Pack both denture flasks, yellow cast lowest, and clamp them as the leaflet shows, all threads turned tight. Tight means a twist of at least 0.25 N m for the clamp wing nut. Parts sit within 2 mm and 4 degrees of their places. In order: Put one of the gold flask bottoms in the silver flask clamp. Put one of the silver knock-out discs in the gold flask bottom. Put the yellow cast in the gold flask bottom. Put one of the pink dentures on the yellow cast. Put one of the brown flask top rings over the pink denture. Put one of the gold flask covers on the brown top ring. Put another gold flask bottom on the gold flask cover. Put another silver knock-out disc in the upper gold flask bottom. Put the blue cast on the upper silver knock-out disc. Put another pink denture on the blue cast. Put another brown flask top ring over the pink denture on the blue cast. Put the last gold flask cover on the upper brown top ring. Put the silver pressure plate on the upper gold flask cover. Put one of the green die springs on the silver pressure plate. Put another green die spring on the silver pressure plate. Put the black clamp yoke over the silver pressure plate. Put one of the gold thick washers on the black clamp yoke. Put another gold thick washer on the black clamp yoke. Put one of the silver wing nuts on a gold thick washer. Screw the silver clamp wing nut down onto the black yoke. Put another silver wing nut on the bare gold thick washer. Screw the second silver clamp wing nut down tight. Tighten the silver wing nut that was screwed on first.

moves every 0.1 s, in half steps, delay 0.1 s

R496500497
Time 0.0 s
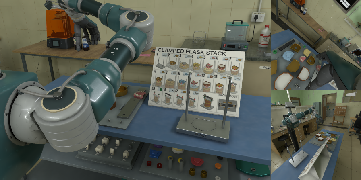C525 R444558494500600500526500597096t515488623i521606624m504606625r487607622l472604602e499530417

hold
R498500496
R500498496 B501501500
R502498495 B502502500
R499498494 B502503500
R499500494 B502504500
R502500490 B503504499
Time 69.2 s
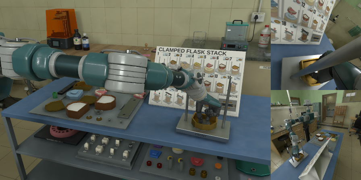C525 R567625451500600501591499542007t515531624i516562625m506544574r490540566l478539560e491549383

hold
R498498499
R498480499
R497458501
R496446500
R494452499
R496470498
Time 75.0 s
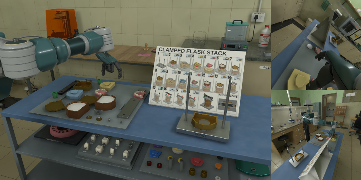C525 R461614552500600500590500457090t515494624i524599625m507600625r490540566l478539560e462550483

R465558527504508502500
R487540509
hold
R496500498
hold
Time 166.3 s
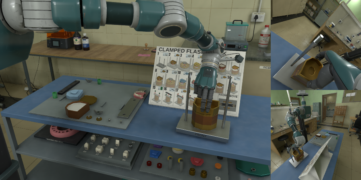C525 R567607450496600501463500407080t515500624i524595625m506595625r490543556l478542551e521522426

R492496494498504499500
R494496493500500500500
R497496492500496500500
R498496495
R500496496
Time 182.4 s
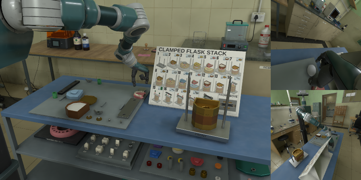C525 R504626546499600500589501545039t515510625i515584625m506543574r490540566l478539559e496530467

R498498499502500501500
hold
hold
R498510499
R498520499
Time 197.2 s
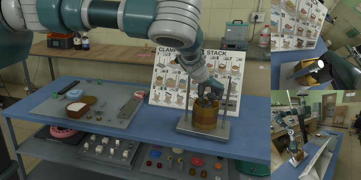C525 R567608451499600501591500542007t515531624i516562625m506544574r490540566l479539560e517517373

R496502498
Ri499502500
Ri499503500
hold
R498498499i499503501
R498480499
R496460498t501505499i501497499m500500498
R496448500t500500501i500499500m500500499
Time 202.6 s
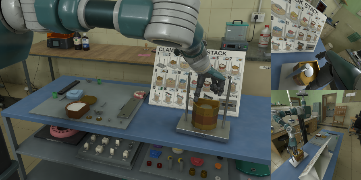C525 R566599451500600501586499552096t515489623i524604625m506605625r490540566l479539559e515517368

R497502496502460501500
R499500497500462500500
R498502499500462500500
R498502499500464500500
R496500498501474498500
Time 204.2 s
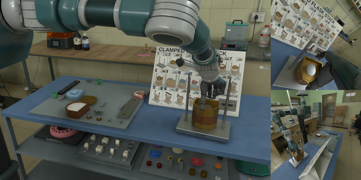C525 R567605450500600501557499582096t515489623i524605625m506605625r490540566l479539559e516515369

hold
hold
hold
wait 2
R495498502
R492498503
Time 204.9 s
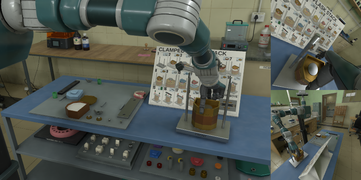C525 R567608450500600501557499582096t515489623i524605625m506605625r490540566l479539559e517515371

hold
hold
hold
Rt500508501i500493501m500496500
Rm500495500
Rt500507501i500493501
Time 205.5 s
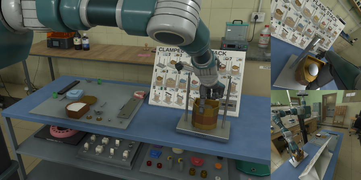C525 R566608451500600501557499582096t515490624i524603625m506605625r490540566l479539559e517515371

Rt500500501i500496500m500495500
Ri500496500m500495500
R497498501m500495500
Rt500501500i500496500m501500500
Rt500501500i500496500m500501500
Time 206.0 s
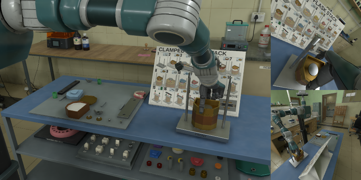C525 R567608451500600501557499582089t515492624i524594626m506598625r490540566l479539559e517515371

Rt500501500i500501500m500499500
Rt500507502i500499500m500496500
Rt500514503i499495501m500493500r500500498l501501498
Rt500520503i499491501m500491500r500500497
Rt500519503m500491500l501501497
Rm500490500r500500497
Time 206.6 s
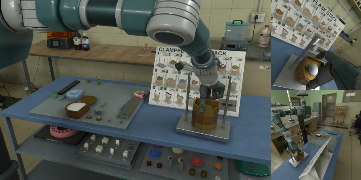C525 R567608451500600501557499582085t515495625i524593626m506597625r490540564l479540558e517515371

Rt500516502r500500497l500500498
Rl500500498
Rt499516502r500500497l500500498
R496500500499500502500
R493500501r500501497l500501498
hold
R491498500
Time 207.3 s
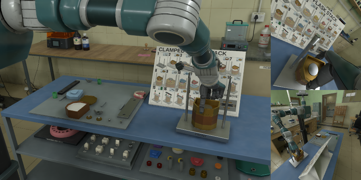C525 R567608451500600502557499582085t515495625i524593626m506597625r490540559l479540554e517515371

Rr500501499l500501498
hold
hold
Rr499501499
R491500500
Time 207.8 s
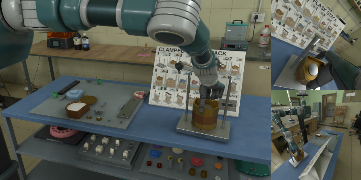C525 R566608451500600502557499582085t515495625i523593626m506597625r490541557l478542551e517515371

hold
Rt501515502m500490500r500502499
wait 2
Rt500508501i500496500m500495500r500499500
Rt499500500i500500501m501500500
Rt500499500i500501500m500501500
R496498500t500498500i500501500m500501500
Rt500498500i500502500m500502500
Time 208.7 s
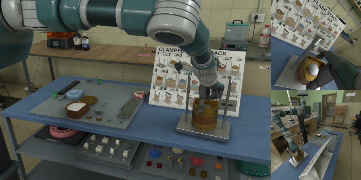C525 R566608451500600501557499582088t514494625i523595626m506598625r490542556l478542551e517515371

Rt500498499i500503500m500503500
Rt500496499i500505500m500507500r500500503l500499503
Rt501496499i500505500r500499503
Ri500506499m500504500r500498507l501498506
Ri500504499r500499505
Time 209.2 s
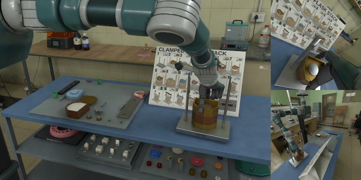C525 R566608451500600501557499582096t515489623i524601626m506605625r490542559l478541554e517515371

Rt500501500l500500503
Rt500501500r500500502l500500502
Rr500500502l500500502
Rr500500502
R494490499r500500502
R494478499
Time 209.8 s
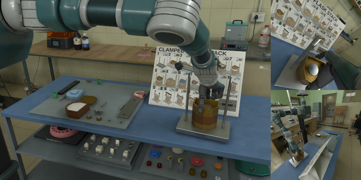C525 R566608451500600501557499582096t515489623i524605625m506606625r490541565l478539559e517515371

R496464500
R496454500498500499500
R496458500e490504484
R496476500
hold
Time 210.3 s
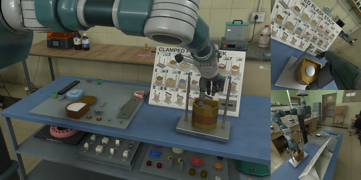C525 R566600451500600500557500582096t515489623i524605625m506606625r490540566l478539559e515515367

hold
hold
hold
hold
R496466500t500506502i500495501m500495500
R496432500
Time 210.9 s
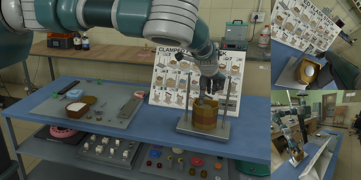C525 R566600451500600500557500582096t515489623i524605625m506606625r490540566l478539559e514515366

R496398500t500505501m500495500
R493388501t500504501i500501500m500500501
R491384509499502502500t500509501i500498500m500498500r500500498l501500499e490504484
R484392524499504502500t500501500i500499500r500499500l501500500e500508500
R468424553500512500500t500506501i500496501m500494500r500500499l500500499
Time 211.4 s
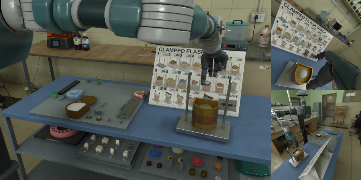C525 R565577451500600500558500582089t515497625i524600626m506601626r490540566l478539559e511515361

R452462583500518500500t500495499i500501500m500499500r500500501l500500501
R441490602498522499500m500501500
R439498606498522499500
R433504603500522500500i500501499
R431508598500524500500
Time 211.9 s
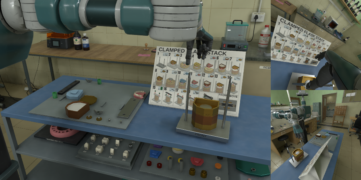C525 R554567471500600500569500572089t515496625i523599626m506599625r490540566l479539559e517514372

R426516591501524498500t500499500
R421524587501522498500
R418532581501522498500
R417534578500522500500e510504606
R414536574500522500500e502504612
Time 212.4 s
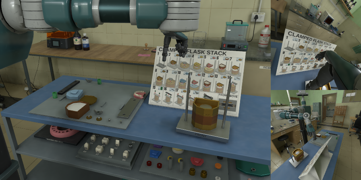C525 R537572494500600500582500557090t515494625i523599625m506599625r490540566l479539559e524515397

R412536574500522500500
R410538568501522498500
R407538562501522498500
R401538555500522500500e470522610
R397536553500522500500e461522610
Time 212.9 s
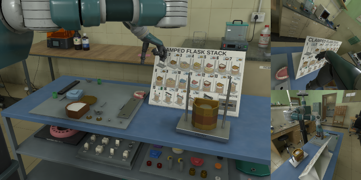C525 R515581512500600500591500541090t515494625i523599625m506599625r490540566l479539559e522518425

R396536551500522500500e454524607
R397536549501520498500e448526601
R395538543500520500500
R393538538500522500500
R391538530500522500500
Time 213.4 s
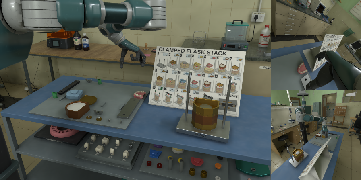C525 R490591525500600500597500523090t515494625i524599625m506599625r490540566l479539559e510524452

R389538525501522498500e422536576
R386538521500522500500e416536571
R387536520500522500500e412536565
R387540515500522500500e406542558
R387538511503522499500e407540547
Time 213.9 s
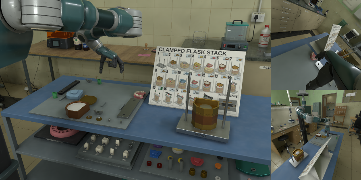C525 R463601532500600500600500503090t515494625i524599625m506599625r490540566l479539559e490534471

R386538503500522500500e402540540
R386538497500520500500e401540533
R386538493500520500500e399538525
R386538488501522498500e394538518
R387538486500522500500e390534512
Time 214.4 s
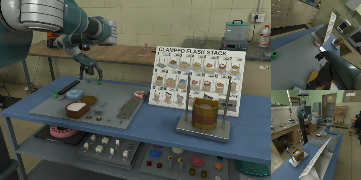C525 R435611534500600500599500485090t515494625i524599625m506599625r490540566l479539559e465544481

R393542487502520501500e390530508
R423550490502514501500
R457552493503508499500
R486536496
hold
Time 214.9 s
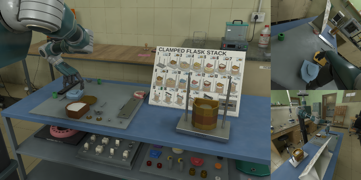C525 R413623532500600500595500470090t515494625i524599625m506599625r490540566l479539559e442552482

hold
hold
hold
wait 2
R502500496
R504500497
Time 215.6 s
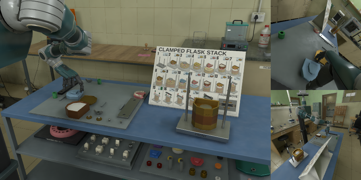C525 R413625532500600501595500470090t515494625i524599625m506599625r490540566l479539559e441553482

hold
R499498497
hold
hold
R499510497
R500522496501500503500
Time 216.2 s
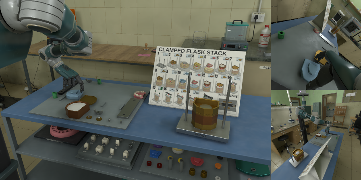C525 R413625531500600501595500470090t515494625i524599625m506599625r490540566l479539559e442553482

R500530496
R502526496
R499516497
hold
hold
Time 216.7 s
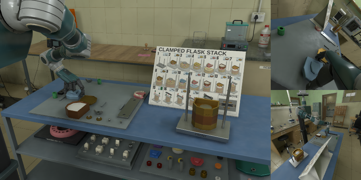C525 R413630531499600501595501470090t515494625i524599625m506599625r490540566l479539559e440555480

hold
Rt500504500i500494500m500495500
hold
Rt500504500i500495500
Rt500503500i500495500m500495500
Rt500503500i500494500m500495500
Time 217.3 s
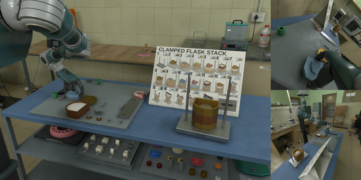C525 R413630531499600501595501470081t515498625i523593625m506595625r490540566l479539559e440555480

Rt500503500m500495500
Rt500503500i500495500m500501500
Rt500499500i500495500m500501500
Rt500504500i500497500m500497499
Rt500516500i500492500m500491499r500500498l500500498
Rt501529499i499488500m500486499r500500497
Rt501531499i499486500m500486499l501500497
Rt501531497i499484499m500484498r500500497
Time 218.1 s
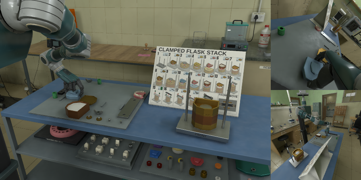C525 R413630531499600501595501470072t515502625i524587625m506590625r490540564l479540558e440555480

Rr500500497l501501498
Rt501531497l500500498
Rr500500497l500500498
hold
Rr500501497l500501498
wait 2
R499474497t502531498r500501498l500501498
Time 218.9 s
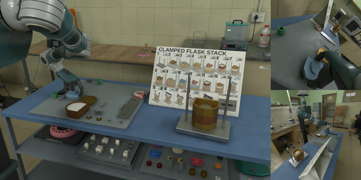C525 R413630531499600501595501470071t515502624i524586625m507590625r490541558l479541553e440555480

R501446498
R514416502498498499500e541462517
R532406502498494499500r499501499e556456518
R565418507498488499500e580456509
R594442507498482499500e597462497
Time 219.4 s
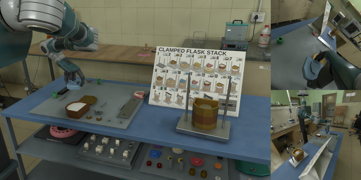C525 R417614532500600501596501472071t516502625i524586625m507590625r490542556l478542551e448549483

R613456509500478500500e605464488
R615458510500478500500e604462481
R614458507500478500500e598462475
R612460502498478499500e595460467
R612458493498478499500e594458460
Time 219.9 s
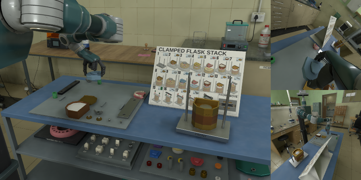C525 R445603534499600500600501491071t516502625i524586625m507590625r490542556l478542551e474540479

R611458486500478500500e594458451
R611458481500478500500e591460443
R610460479500478500500e585464436
R609460476500478500500e583462428
R609460472500478500500e576464423
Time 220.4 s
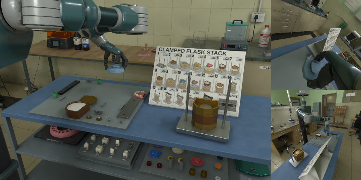C525 R474594530499600500599501511071t516502625i524586625m507590625r490542556l478542551e497530466

R607458466501478498500e571466416
R604458458501478498500e565468409
R602458453500478500500e560470402
R600458448500478500500e554470395
R599458445500478500500e546476389
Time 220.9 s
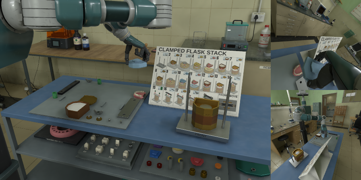C525 R501584520500600500595500530071t516502625i524586625m507590625r490542556l478542551e515521444

R598460442500478500500e538480387
R595460439500480500500e530480386
R589460434500478500500e521484386
R585456427500478500500e514482385
R581458423500478500500
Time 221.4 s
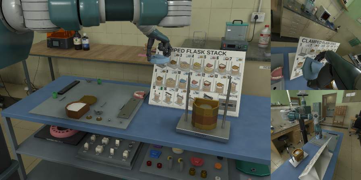C525 R525574505500600500588500548071t516502625i524586625m507590625r490542556l478542551e523516416

R581460419500480500500
R579462418500478500500
R578466415500478500500
R573472411500478500500
R568480404500478500500
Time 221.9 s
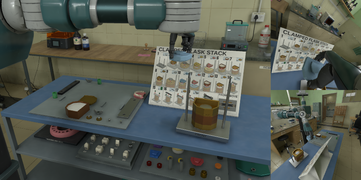C525 R546566485500600500577500563071t516502625i524586625m507590625r490542556l478542551e522514388

R562490397500476500500
R559494395500476500500
R556500396500478500500e464508427
R550516404502480501500
R544538417502482501500
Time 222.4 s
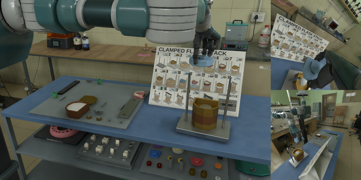C525 R562565459500600500564500577071t516502625i524586625m507590625r490542556l478542551e514515366

R527568447500488500500
R509592476
R497606496
R497604501501500498500
R496590500
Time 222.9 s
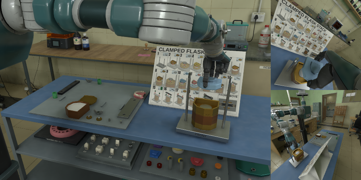C525 R567585450499600500558500581071t516502625i524586625m507590625r490542556l478542551e512515361

R496570498
R496540498
hold
hold
R494496499
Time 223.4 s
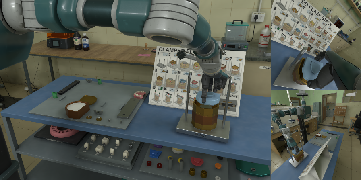C525 R567598450500600501558499581071t516502625i524586625m507590625r490542556l478542551e514514366

hold
R493502501
R490512502500498500500
R490518502
R493520501
R496516500
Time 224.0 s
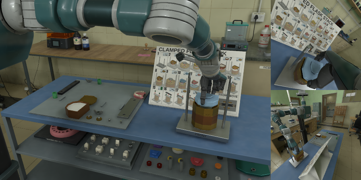C525 R566600450500600501557499582071t516502625i524586625m507590625r490542556l478542551e515515367

R496512500
R496506498
hold
hold
R496498500
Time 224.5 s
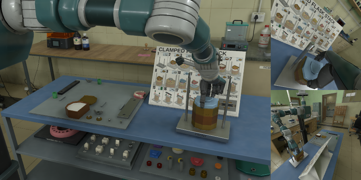C525 R566603451500600501557499582071t516502625i524586625m507590625r490542556l478542551e515515369

hold
R493498501
hold
R493500501
Rt503531498r500501500
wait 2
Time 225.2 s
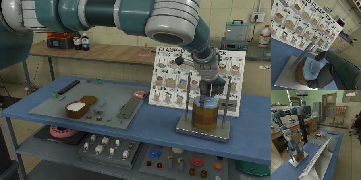C525 R566604451500600501557499582071t516502625i524586625m506590625r490543556l478542551e516515369

Rt501516500i499492500m500492500
Rt499500500i500499500m500500501r500499500
Rt500499500i500501500m500501500
Rt500499500i500502500m500502500
Rt500499500i500502500m500502500
Rt500497500i500503500m500503500
